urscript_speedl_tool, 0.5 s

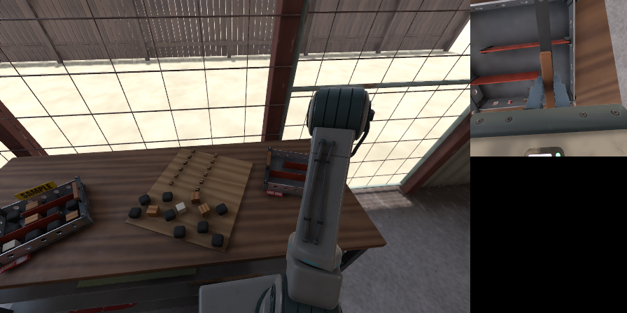R 360 570 596, 0 100 0, 97 0 -23, 14. Base. Camera 1565, 0 68 74, 100 0 0

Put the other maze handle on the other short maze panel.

speedl(in_tool([0.022, 0.096, 0.032, 0.01, 0.00, -0.04]), a=5)
rq_move(236)
set_base([0.000, 0.000, 0.000])
